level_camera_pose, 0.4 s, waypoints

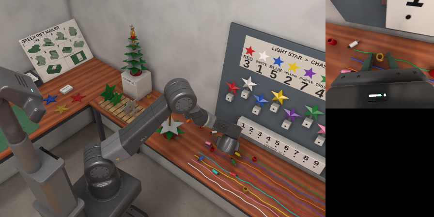R 337 1094 920, 25 71 66, 93 0 -36, 40. Base. Camera 1112, 0 68 73, 100 0 0
R584774480525571566593500464040 B500500500

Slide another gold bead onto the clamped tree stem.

R584773480525571566594500465000
